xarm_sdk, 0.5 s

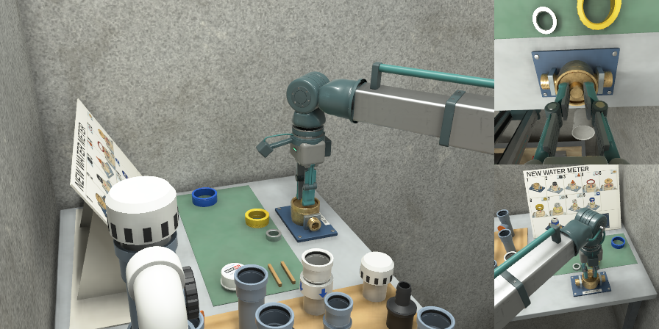R 535 -551 66, 0 0 -100, 1 -100 0, 19. Camera 924 369 594, -25 -87 -42, -96 28 -1
arm.set_servo_cartesian([534.9, -551.3, 65.8, 179.9, 0.0, 0.4])
arm.set_gripper_position(169)

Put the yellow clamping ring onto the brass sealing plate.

arm.set_servo_cartesian([534.9, -551.4, 73.8, 179.9, 0.1, 0.4])
arm.set_gripper_position(303)
